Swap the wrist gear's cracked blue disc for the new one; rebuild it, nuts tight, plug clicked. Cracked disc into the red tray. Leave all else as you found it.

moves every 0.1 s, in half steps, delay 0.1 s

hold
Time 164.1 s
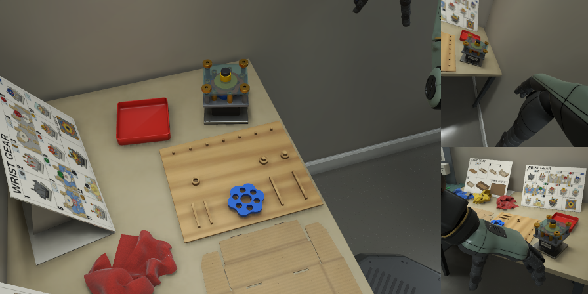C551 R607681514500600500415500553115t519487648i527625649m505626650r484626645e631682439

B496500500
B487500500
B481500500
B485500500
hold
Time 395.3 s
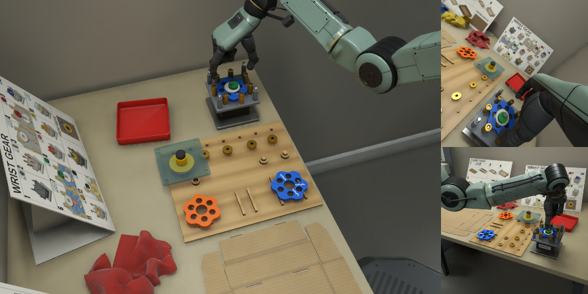C551 R504702483500600500407500464065t522500648i519617649m508552589r486548579e584659434

hold
hold
Rt500499500
hold
R497500486500504500500t500508501i500497501
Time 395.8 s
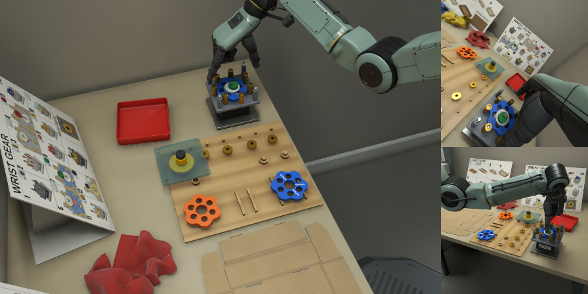C551 R504702483500600500407500464081t519487647i519624649m508552589r486548579e584659434

R487498452500514500500t500509501i500495501
R481498420500524500500t500508501i500495501
R477500404500528500500t500504500i500495500
R477500401500530500500t500504501i500496501
R476500403500530500500t501517502i501484503m500500497r500500498
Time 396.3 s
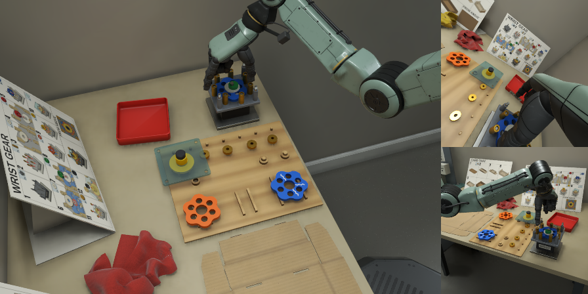C551 R500702468500600500402500479069t519496649i520617650m508552589r486548579e587669422

R475500404500530500500t500501500i500499500m500501500r500500501
R476500403500528500500t500511501i500489501m500500499r500500499
R476500403500528500500t501520499i501480499m500500497r500500497
R476500403500530500500t500493499i500505499m500500501r500500501
R476500403499530502500
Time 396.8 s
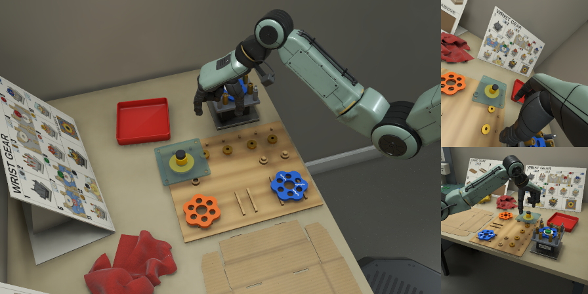C551 R493702441500600500400500508046t520512650i520601652m508552587r486548578e591679402

R477500404499528502500i499518498
R477498404500528500500
R476498403500530500500
R475498404500530500500
R476500403498528499500
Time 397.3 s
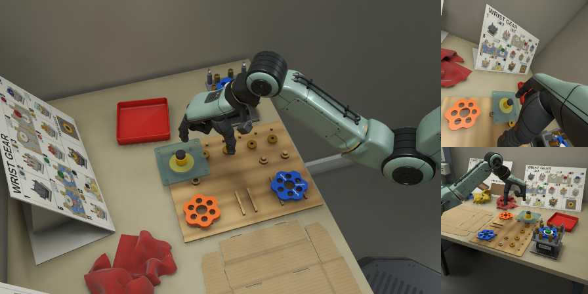C551 R487702415500600500407500536067t520498649i519614650m508553589r486548580e591682388

R476504405498528499500
R479522416500530500500
R483542436500528500500
R490564463500522500500
R497574486500516500500
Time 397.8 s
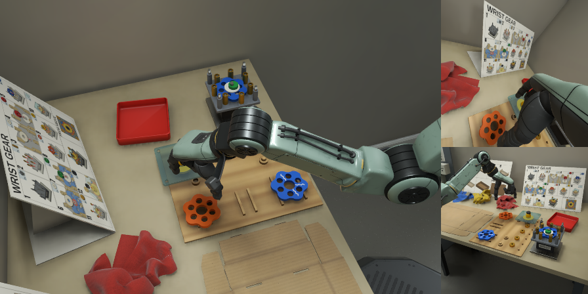C551 R481706391500600500421500561067t520497649i519614650m508553589r486548580e587681377

R501572498499514502500
R502560501499512502500
R500540500500506500500
R500522500500504500500
hold
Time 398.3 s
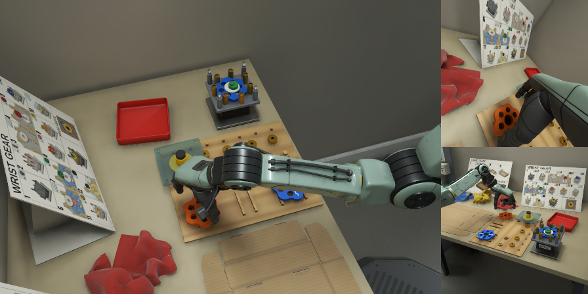C551 R480724389500600500429500570067t520497649i519614650m508553589r486548580e589681375

hold
hold
hold
R499518502500498500500
R500534504
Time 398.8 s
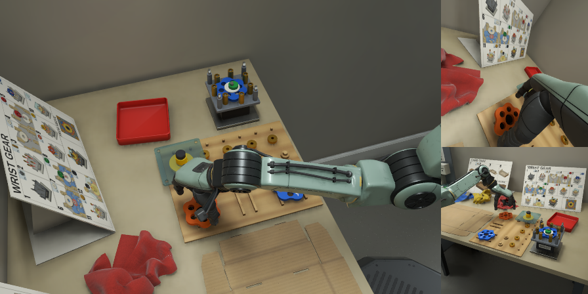C551 R480725389500600500429500571067t520497649i519614650m508553589r486548580e589682375

R501538503500498500500
R500536500
R500526500
R500516500
hold
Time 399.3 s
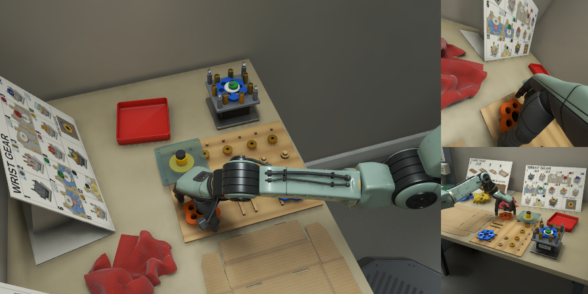C551 R480734390500600500428500570067t520497649i519614650m508553589r486548580e590682375

hold
R500500500
hold
Rt500501500i500499500
Rt500504500i500495500
Rt500504500
Rt500504500i500496500
Rt500504500i500495500
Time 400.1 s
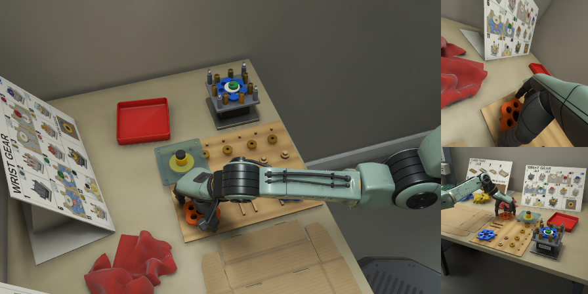C551 R480735390500600500428500570061t520501649i519610650m508553589r486548580e591682375

Rt500504500
Rt500504500i500495500
Rt500505500i501494500r500500499
Rt500520500i501479500m500500497r500500497
Rt501535497i503466496m500500496r500500496
Rt502540496i503462495
Rt503542495i504461494m500500496r500500496
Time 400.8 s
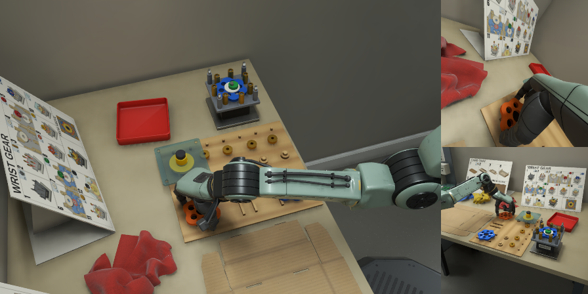C551 R480735390500600500428500570054t519505649i519604650m508553586r486548577e591682375

Rt503542494m500500496
Rm500500496r500500497
Rm500500496r500501497
R500496500
R500476500500502500500i504460493m500500497r500501497
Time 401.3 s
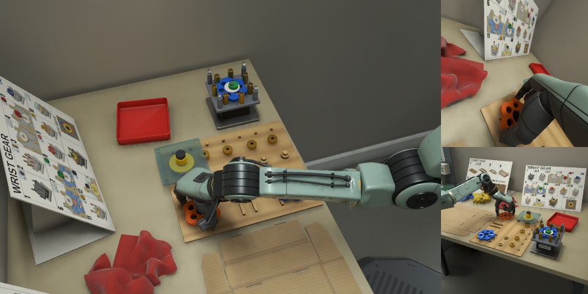C551 R480735390500600500428500570053t520506649i519604650m508553580r486549572e591682375

R500452500m500500497r500501497
R500432500500504500500
R500420500500506500500t502541494m500501498r500501498
R500414500500506500500
R501414503501508498500
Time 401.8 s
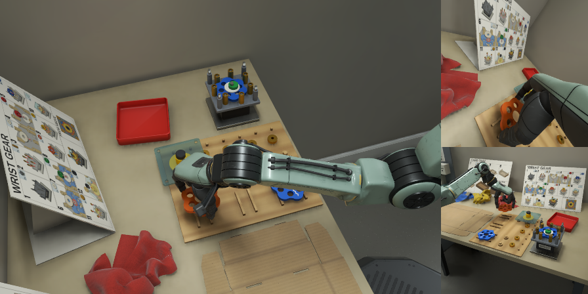C551 R480718390499600500431500572053t520506649i518604650m508553576r486550568e589681375

R504420524501510498500
R510430549501512498500
R518458577499514497500
R521486598498514499500
R521498607500514500500
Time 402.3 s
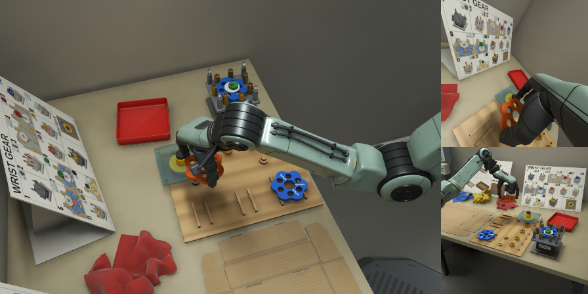C551 R483701402500600500439500579054t520506649i518604650m508554576r486551568e584679378

R523500606501514498500
R522500605501514498500t501541494r500501499
R522500605502514501500
R523498606502514501500
R524498605502514501500
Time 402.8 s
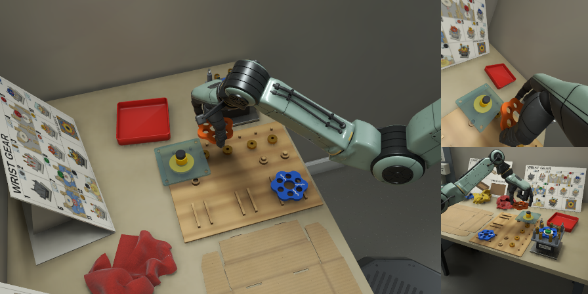C551 R489702432500600499450501587054t520506649i518604650m508554576r486552567e585679388

R523498604502514501500
R523500604503516499500
R523500604501516498500
R523500606500514500500
R523500606502514501500
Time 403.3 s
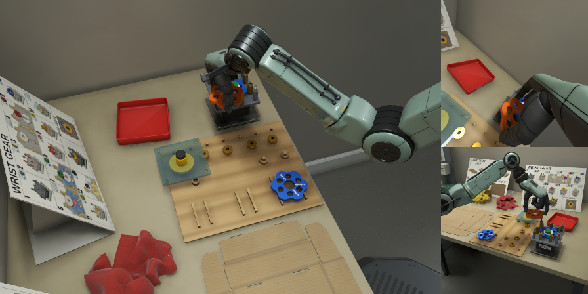C551 R496702461500600499463501593054t519506649i518604650m508554576r486552567e583676399

R523502599502514501500
R517522572503510499500
R510540541503506499500
R503536518
R502520508
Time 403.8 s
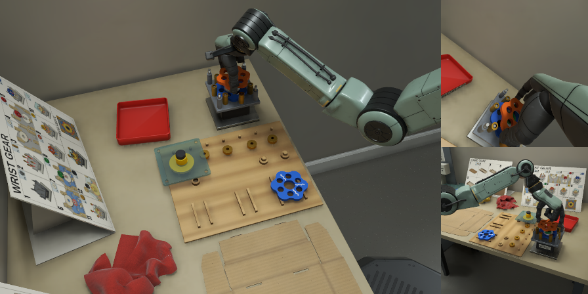C551 R500707481501600499472501596054t519506649i518604650m508554576r486552567e582672409

R501508503t500541494
hold
hold
hold
hold
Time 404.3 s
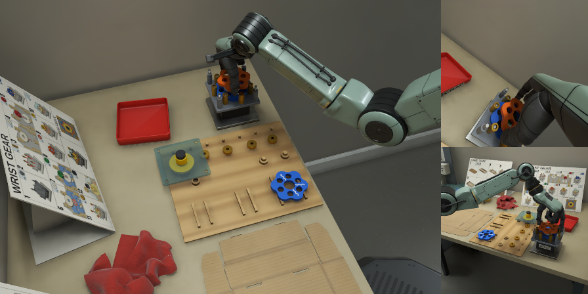C551 R500709482500600500472500596054t517506649i518604650m508554576r486552567e583673409

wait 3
R498504499498502499500t503541495
R497506501499504497500
R497506501
R498504499
R500504500500502500500
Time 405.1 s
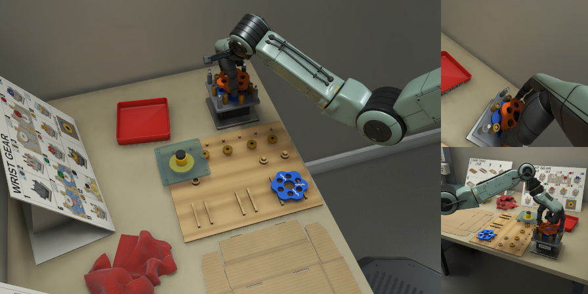C551 R500710482501600500473501596054t517506649i518604650m508554576r486552567e582672409

R500502500
hold
R501500498t504541495i505460494
R503502499
hold
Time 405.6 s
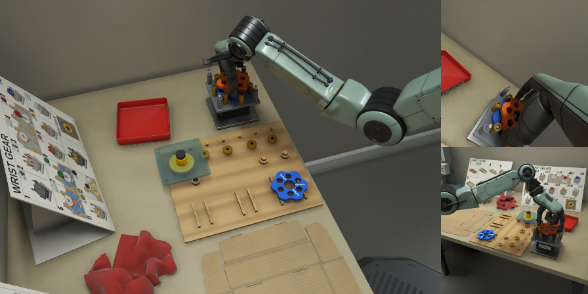C551 R500711482501600500474501597054t518506649i519604650m508554576r486552567e582672409

R501502503
R499504502
R500504500
R498504499
hold
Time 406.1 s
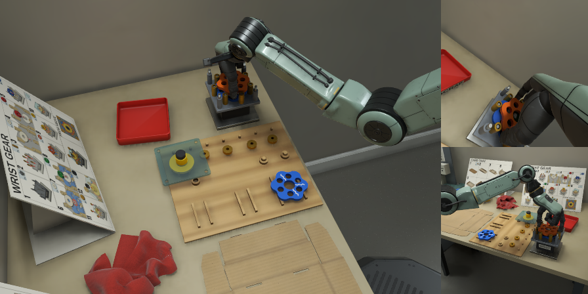C551 R500712482501600500474501597054t518506649i519604650m508554576r486552567e582672409

hold
hold
R500502500
hold
R500502500
hold
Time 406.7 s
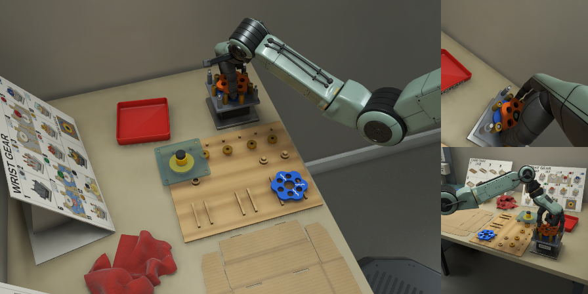C551 R500713482501600500474501597054t518506649i519604650m508554576r486552567e582672409

R501502498
hold
Rt504541494
hold
R502500501
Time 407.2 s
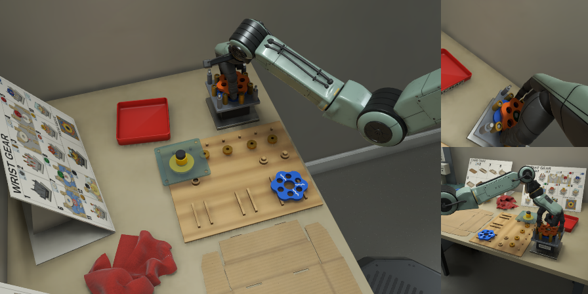C551 R500713482501600500474501597054t518506649i519604650m508554576r486552567e582672408

R501502503
R499502502
hold
R498500499
R497500498
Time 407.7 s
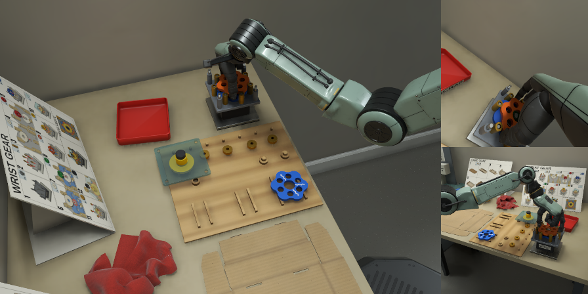C551 R500713482501600500474501597054t519506649i519604650m508554576r486552567e582672409

R498502496
hold
R502502497
hold
R500504500
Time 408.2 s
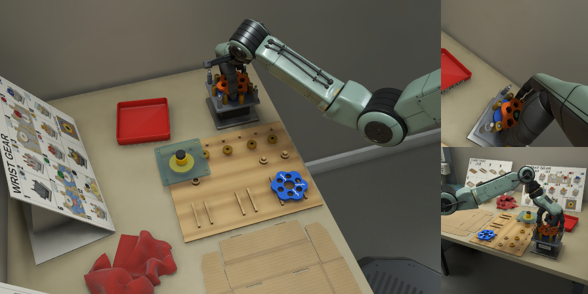C551 R500713482501600500474501597054t519506649i519604650m508554576r486552567e582672408

hold
hold
hold
R500506500
R500510500
hold
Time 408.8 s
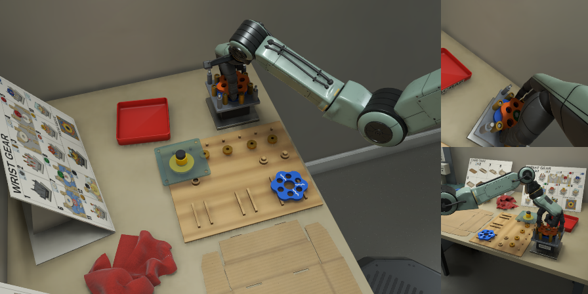C551 R500714482501600500474501597054t519506649i519604650m508554576r486552567e583673408

hold
hold
Rt502531497i503469497
Rt501511500i501490500
Rt500499500i500501500
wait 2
Rt501500500i500500501
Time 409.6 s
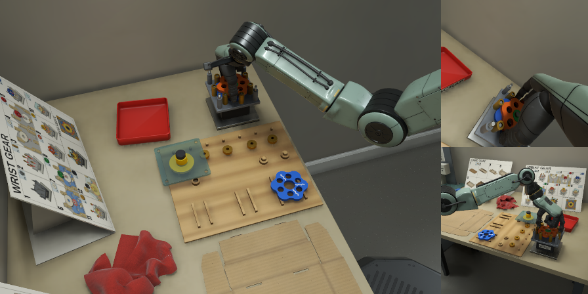C551 R500715482501600500474501597057t519504649i519607650m508554576r486552567e583673408

Rt500498500i500502500
Rt500494500i500506500m500499504r500499504
Rt500491500i501510500m500498508r500499506
Rt500494500i501508500m500498509r500499507
Rt500498500i501503500m500500507r500499507
Rm500501505r500499506
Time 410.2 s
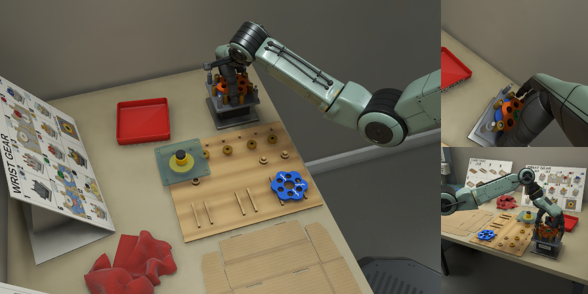C551 R500715482501600500474501597070t519495649i519617650m508552585r486550574e583673408

Rm500501504r500498505
hold
hold
R500494500
R500486500
R500476500501500503500
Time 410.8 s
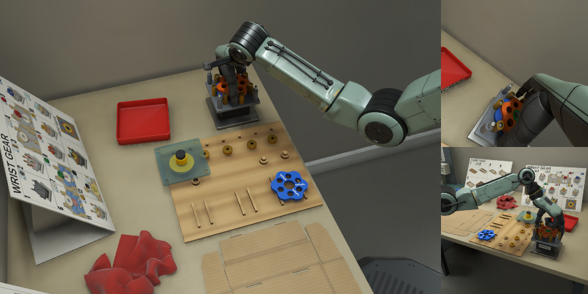C551 R500714482501600500474501597070t519496649i520616650m508553589r486548580e583673408

R500468500
R500454500
R500448500
R500464500
hold
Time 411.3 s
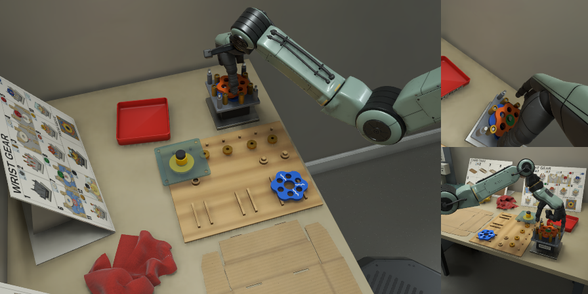C551 R500704482500600500474500597070t519496649i520616650m508553589r486548580e582672409

hold
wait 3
Rm500500501
Rt500498500i503503500m499501514
Rt500495500i507506500m498515539
Rt500493499i508508499m499551555
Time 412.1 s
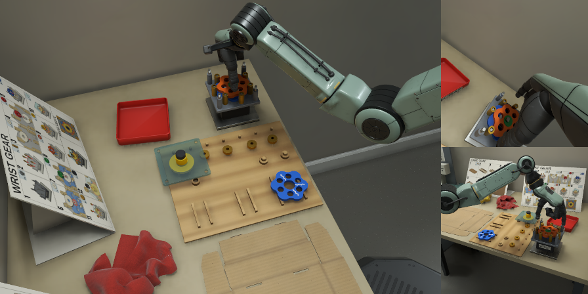C551 R500702482500600500474500597070t519495649i520617650m508552593r486548580e581671409

Rt501494499i508505499m501567544
Rm502554520
Rm502529503
Ri501501500m501510499
hold
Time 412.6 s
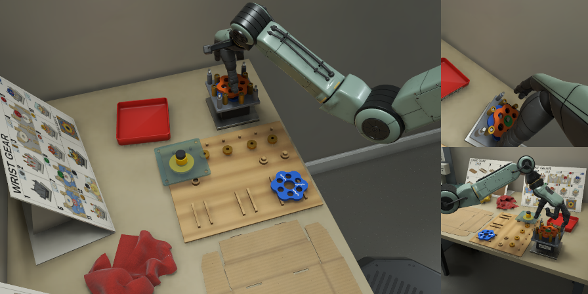C551 R500703482500600500474500597115t520487648i530625649m508621651r486548580e581671409

R497482493500496500500t500503501i500494501m500496500
R490450482500492500500t500507501i500490501m500492500
R476446459500484500500t500510501i500488500m500489500
R460472428500472500500t499510501i500489500m500489500
R448494409500466500500t499510500i500490500m500489500
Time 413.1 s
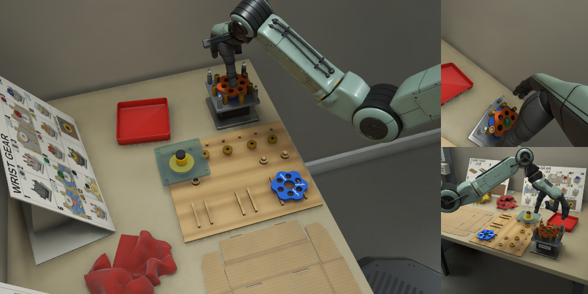C551 R498695478500600500468500595103t520494649i531615650m508617650r486548580e579670409

R446500405500464500500t500510500i500490500m500489500
R448500406500462500500t500510500i500490500m500489500
R447500408497462501500t500509500i500489500m500489500
R447500408497464501500t500510500i500489500m500489500
R448500406500464500500t500509500i500489500m500489500
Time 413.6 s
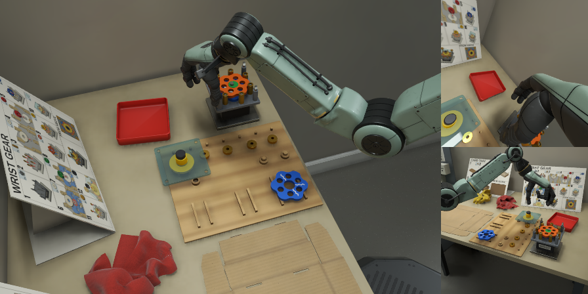C551 R483694452500600500437500578071t519509649i531599650m508600650r486548580e577672400

R448506409500462500500t500509500i500495500m500495500
R451518416497462501500t500509500i500496500m500495500
R464540437497468501500t500505499i500496499m500496499r500500499
R481566467499474502500t500499500i500499500m500498500r501500500
R495580490499480502500t500500499
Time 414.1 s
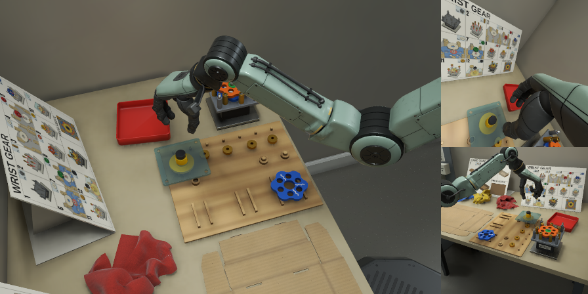C551 R470698429501600501415501552046t520523649i531588650m508588650r486548579e574672394

R500576500499486502500t500504500i500499500m500498500
R503560502499490502500t501516498i499493499m500493498r500501498
R503538502499494502500t500502500i500501500m500501500r499500500
R501518503i500503500m500503500
Rm500504501
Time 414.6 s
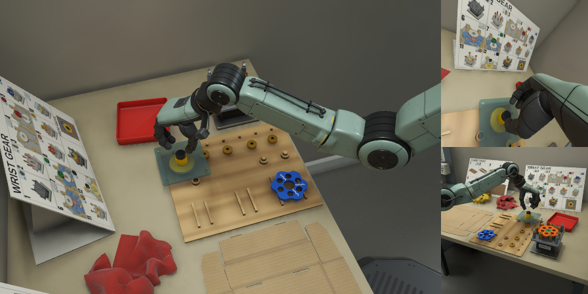C551 R469716427501600500408500540033t520531648i530583649m508584649r487549578e579674394

Ri500501500r500500501
hold
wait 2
R500516500
R499534502
R500540500
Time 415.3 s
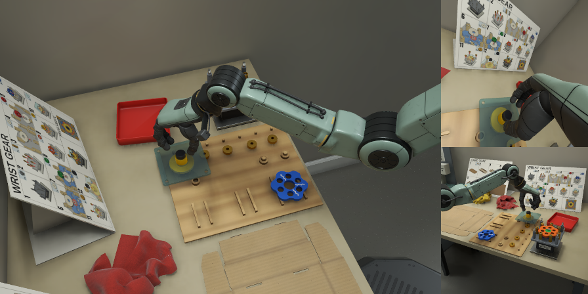C551 R469718427500600500408500540044t519525648i530588650m508588650r486548580e579675394

R500536500
R500526500
R500516500
hold
hold
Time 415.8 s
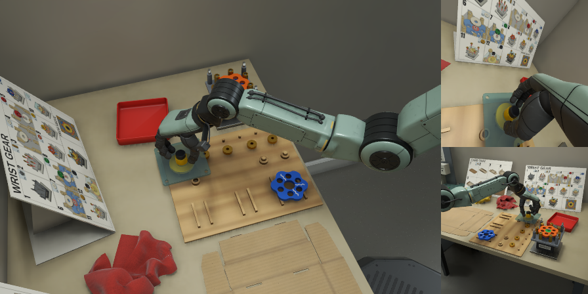C551 R469726427500600500408500540044t519525648i530588650m508588650r486548580e580675394

R500500500
hold
Rt500501500i500499500m500498500
Rt500505500i500496500m500495500
hold
Ri500496500m500495500
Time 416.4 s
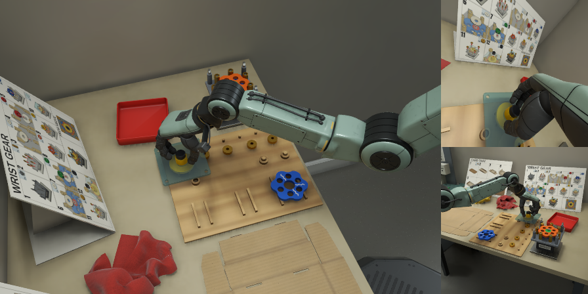C551 R469726427500600500408500540038t519527648i530585650m508585650r486548580e580675394

Rt500503500i500496500m500495500
Rt500503500i500496500m500495500
Rt500503500i500496500m500495500
Rt500503500i500496500m500495500
Rt500504500i500496500m500495500
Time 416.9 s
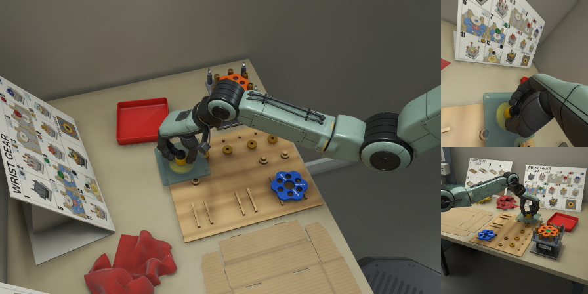C551 R469726427500600500408500540027t520532648i530579650m508577650r486548580e580675394

Rt500501500i500496500m500495500
Rt500499500i500496500m500499500
Rt500501500i501500500m500499499
Rt501514497i499496498m500494497r500500498
Rt502525493i498491497m499489495r500500496
hold
R500496500i499490497m499489495r500500496
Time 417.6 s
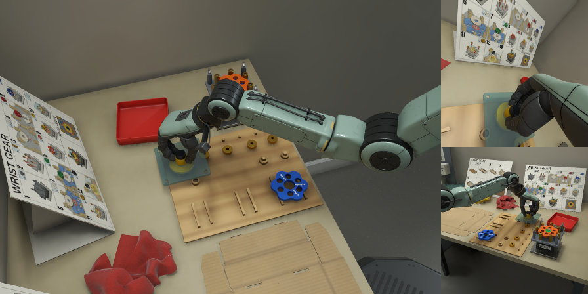C551 R469726427500600500408500540020t520535648i530575649m508574650r486548578e580675394

R500482500r500500497
R500464500t501520494r500500497
R500440500t502523492i498488496m500487495r500501497
R500422500t501522493i498489497m500488495r500501497
R500416500t502525491i498488496m500487494r500501497
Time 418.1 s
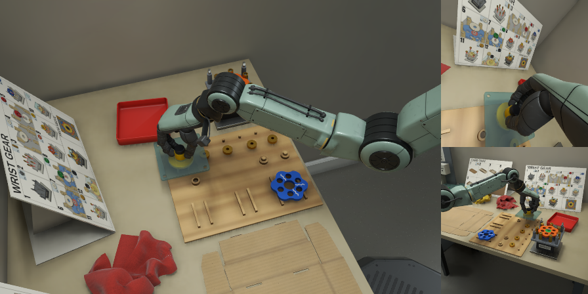C551 R469719427500600500409500540019t520536648i531575649m508574649r486548573e579675394

R499416502t502528490i498486495m499485493r500501497
R503418507t502529489m499484493
R509422515r500501498
R523444535r500502498
R533464556
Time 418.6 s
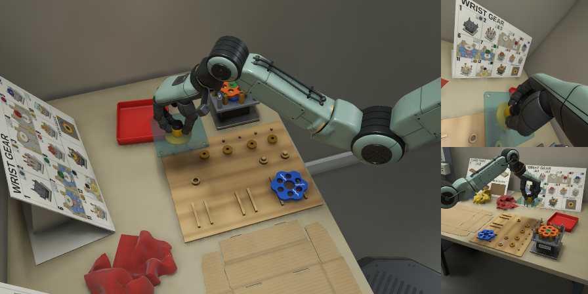C551 R470697429500600500408500540019t520536648i531575649m508574650r486550569e575672396

R542486569
R543496571
R543500571
R544498570
R544500570
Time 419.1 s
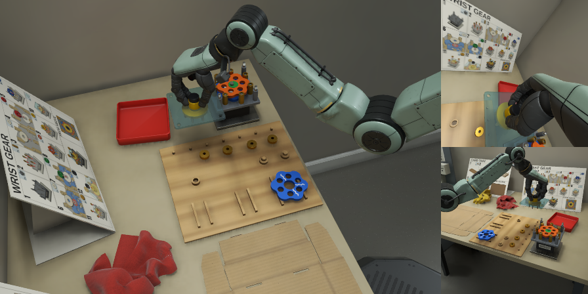C551 R481693447500600500408500540019t520536648i531575649m508574650r486552567e579672404

R544500570
R544502570
R542500569
R542500569
R542500569
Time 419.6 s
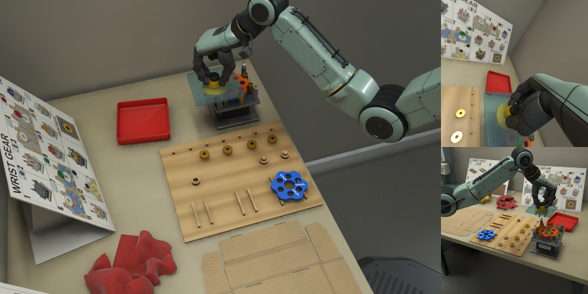C551 R493693466500600500408500540019t520536648i531575649m508574650r486552567e585672412

R540498565
R534498554
R524500536
R513500520
R505498508
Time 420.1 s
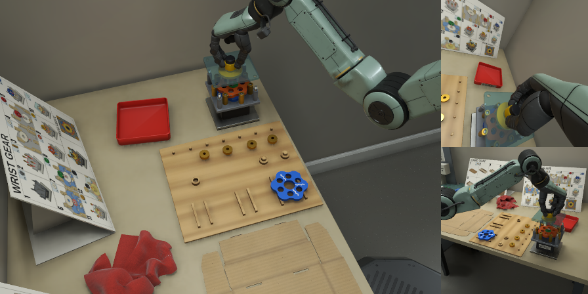C551 R502694482500600500408500540019t520536648i531575649m508574650r486552567e588671419

hold
hold
R503506499500498500500
R504514500500496500500
R503520502
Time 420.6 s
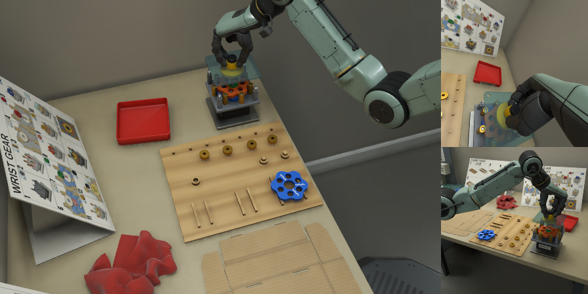C551 R503695483500600500408500539019t520536648i531575649m508574650r486552567e589671420

R502520501
R500518500
R500518500
R500518500
R500518500
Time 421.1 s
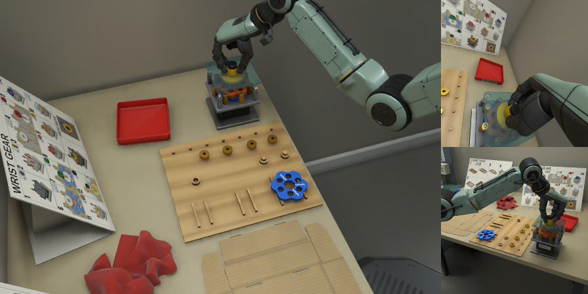C551 R504700483500600500408500539019t520536648i531575649m508574650r486552567e590672419

R500512500
R500504500
R500502500500498500500
R499504497500496500500
R501504498
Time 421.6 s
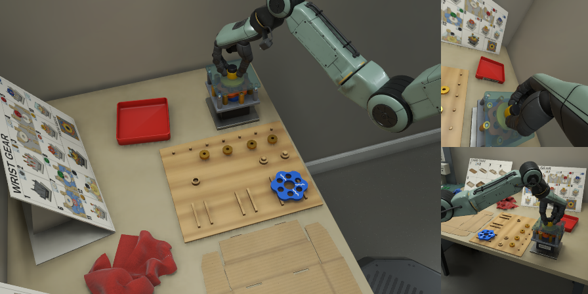C551 R503703483500600500407500538019t520536648i531575649m508574650r486552567e591673418

R501506498500502500500
R503504499500504500500
R503502499500504500500
R502502501
R499504502
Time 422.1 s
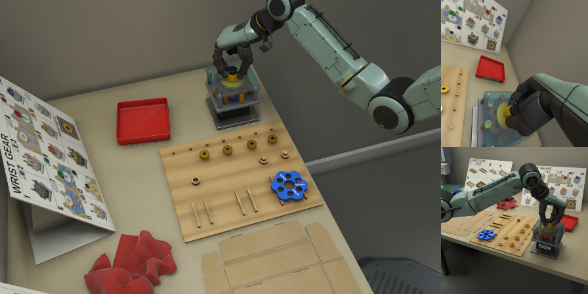C551 R504704483500600500408500539019t520536648i531575649m508574650r486552567e591673418

R499504502500498500500i497485495
R499502502500496500500
R500504500
R498504499500500500500
hold
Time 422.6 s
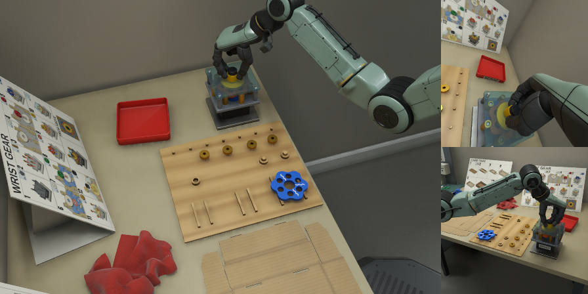C551 R504705483500600500407500538019t520536648i531575649m508573650r486552567e591673418

R499506497
hold
R502506497
hold
R503506499
hold
